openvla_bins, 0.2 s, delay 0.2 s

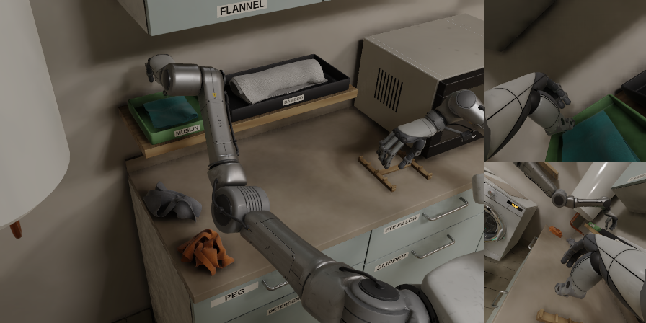R 438 7 1427, -35 81 48, -89 -13 -43, 44, tips 14 21 135, 25 81 135, 7 81 136, -12 82 132. L -220 -217 1390, -24 37 90, 38 88 -27, 30, tips 15 -27 134, 25 -74 135, 7 -74 135, -11 -74 132. Base. Camera 996, -1 -80 -61

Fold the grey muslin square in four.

128 128 128 128 128 128 109 128 128 128 128 128 128 128 128 128 128 128 128 137 135 111 129 127 128 78 128 128 128 128 128 128 128 128 128 128 128 128 128 128 128
